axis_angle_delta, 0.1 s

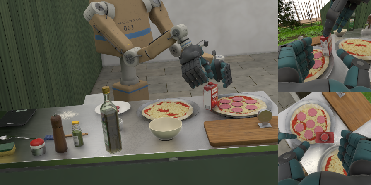R 700 -81 174, 49 8 -87, 16 -99 0, 98, tips 0 -64 180, 43 61 183, 14 61 183, -14 61 183, -43 61 183. L 667 58 120, 51 -86 -7, -86 -50 -13, 77, tips 0 54 180, 43 -49 184, 14 -49 184, -14 -49 184, -43 -49 184. Camera 1755 -1454 741, -71 62 -34, 68 73 -10

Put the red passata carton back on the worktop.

right position: 0.4 0.0 -0.6; gripper: 9.1; thumb: 0.0 0.4 0.0; index: 0.0 -0.5 0.0; middle: 0.0 -0.5 0.0; ring: 0.0 -0.5 0.0; little: 0.0 -0.5 0.0
left position: 0.0 0.0 0.0; gripper: 7.7; thumb: 0.0 0.0 -0.1; index: 0.0 -0.1 0.0; middle: 0.0 -0.1 0.0; ring: 0.0 0.0 0.0; little: 0.0 0.0 0.0
